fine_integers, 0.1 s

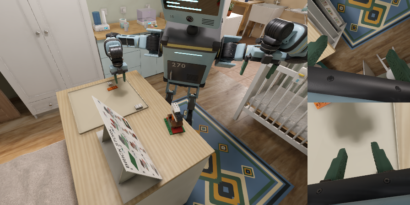R 280 -427 966, 0 1 -100, -65 76 0, 46. L 338 340 1185, 0 0 -100, 0 100 0, 110. Base. Camera 1100 17 1583, -72 -18 -67, -25 97 2
27991,-42727,96583,-10918,29387,97,4551,33832,33967,118524,-5,31404,-47,11000,0,0,0

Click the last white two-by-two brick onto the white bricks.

25047,-47228,95101,-11322,29285,119,4551,33838,33965,118544,-5,31405,-28,11000,0,4,1
